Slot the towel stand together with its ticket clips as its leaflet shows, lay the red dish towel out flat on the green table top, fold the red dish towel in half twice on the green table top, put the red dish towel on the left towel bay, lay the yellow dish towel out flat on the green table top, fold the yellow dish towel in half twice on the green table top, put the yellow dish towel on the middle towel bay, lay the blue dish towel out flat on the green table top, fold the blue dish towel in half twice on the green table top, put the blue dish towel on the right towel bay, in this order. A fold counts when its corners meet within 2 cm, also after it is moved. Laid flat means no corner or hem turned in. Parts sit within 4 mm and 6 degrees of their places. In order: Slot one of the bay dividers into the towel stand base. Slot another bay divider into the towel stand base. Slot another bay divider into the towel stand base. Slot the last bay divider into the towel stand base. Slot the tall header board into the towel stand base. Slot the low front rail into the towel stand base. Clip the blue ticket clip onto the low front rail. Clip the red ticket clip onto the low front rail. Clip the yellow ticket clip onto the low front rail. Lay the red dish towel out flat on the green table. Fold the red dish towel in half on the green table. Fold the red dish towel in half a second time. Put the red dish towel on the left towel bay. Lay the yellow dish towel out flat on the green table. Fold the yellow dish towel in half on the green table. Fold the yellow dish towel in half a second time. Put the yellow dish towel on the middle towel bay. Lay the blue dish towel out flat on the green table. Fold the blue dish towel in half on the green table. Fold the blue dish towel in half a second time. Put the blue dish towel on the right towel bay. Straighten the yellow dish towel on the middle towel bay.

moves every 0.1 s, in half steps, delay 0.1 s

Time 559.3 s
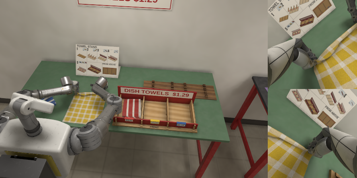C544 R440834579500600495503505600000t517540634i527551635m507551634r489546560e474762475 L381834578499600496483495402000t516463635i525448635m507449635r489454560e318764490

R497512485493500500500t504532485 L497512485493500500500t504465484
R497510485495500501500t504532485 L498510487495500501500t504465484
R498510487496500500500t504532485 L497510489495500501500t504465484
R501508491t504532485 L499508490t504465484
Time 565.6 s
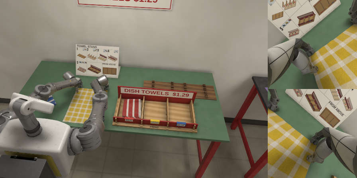C544 R441838584499599489503511599055t513516634i525587636m507587636r489543572e452761479 L383837592499599490483490402055t513484634i526411636m507413636r489456572e348753494

R496448447i501504499m500503499e600514474 L490452446i500498499
R491446431i500499500m500497499 L491448428
R491452419i500497500 L488452417m500501500
R489464415i500498500 L486462411
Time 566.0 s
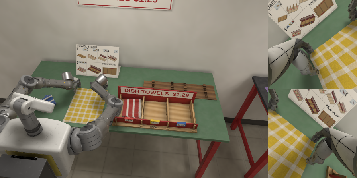C544 R440829575500599490503510599071t512509634i526596635m507596635r489543572e476766473 L381829582498600490483490402069t512491634i526406635m507406635r489456572e327737498

R489476411 L487476410
R488486408 L489488406e445478492
R488492403e551516460 L488494403e452484491
R487494403e545516461 L487494403e453490489
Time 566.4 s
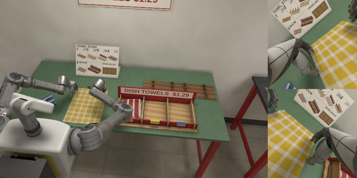C544 R438824557499600490503510599070t512508634i525593635m507594635r489543572e492770464 L379824563498600491483490402069t512492634i526406635m507407635r489456572e310729496

R487496403e539518460 L487496403e457496487
R487498403e535520460 L488498401e461500487
R487496403e532518461 L488498403e466500487
R487496403e528516463 L488498403497500501500e469504489
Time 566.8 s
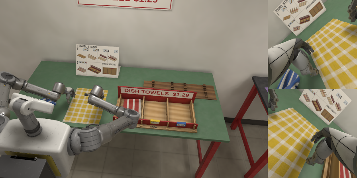C544 R436823536499600490503510599070t512508634i525593635m507594635r489543572e502774455 L377823543499600490483490402069t512492634i526406635m507407635r489456572e299727493

R487498403e525516464 L488498403e472506489
R488500403e524518463 L488500403e474510490
R488504403e519520463 L487506405e478514490
R487508405e515522462 L488510408e484520491
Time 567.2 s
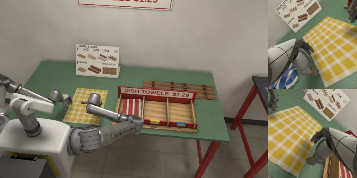C544 R434823518499600490503510599070t512508634i526593635m507594635r489543572e508778446 L375822525499599490483490402069t512492634i526406635m507407635r489456572e292729490

R488514412e509524464 L489514418e488524493
R489516422e507524467 L491516428e490526494
R491512444e504516477 L493512448e496520495
R495506465 L494508467
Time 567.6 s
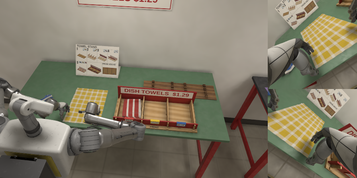C544 R431826498499599490503510599070t512508634i526593635m507594635r489543572e511783438 L373825505499599490483490402069t512492634i526406635m507407635r489456572e289734488

R498502483 L497504485
R500502493
hold
hold
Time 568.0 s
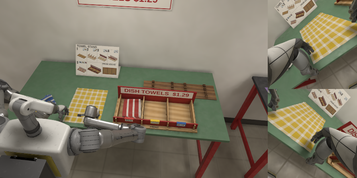C544 R431827493499599489503511599070t512508634i526593635m507594635r489543572e511785435 L372827501498599489483489402069t512492634i526406635m507407635r489456572e288736488

L499498497
Lt500502500i500497501m500499500r500501501
Lt499508500i500491501m500494500r500502514
Lt498514500i499489501m500487500r499492539
Lt498516499i499486499m500484500r498452557
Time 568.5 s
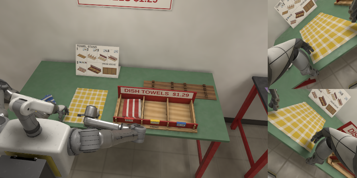C544 R431827493499599489503511599070t512508634i526593635m507594635r489543572e511785435 L372827501498599489483489402078t511496634i526400636m507403636r489459580e288735488

Lt498511499m500487500r498433545
Li500494499r501442520
Lr501475501
Lr501489498
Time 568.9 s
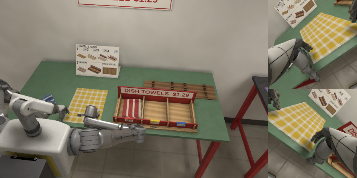C544 R431827493499599489503511599070t512508634i526593635m507594635r489543572e511785435 L372827501498599489483489402104t509510633i525388635m507388636r488394633e288735488

hold
Rt500498500i500503500m500501500r500500501
Rt499493501i500509501m500505501r500498514
Rt498486500i499514501m499512501r499512541
